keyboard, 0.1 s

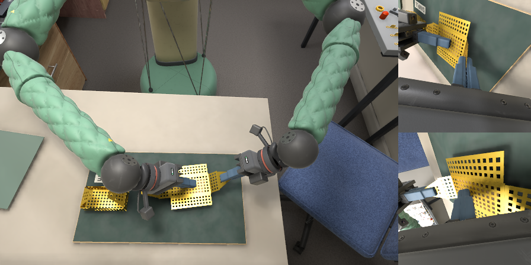R -5 680 211, 76 64 9, -64 77 -8, 0. L 90 655 221, -70 71 -9, 70 71 9, 0. Camera 723, 2 88 48, 100 -3 0

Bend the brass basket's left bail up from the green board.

L> r1 l3 x1
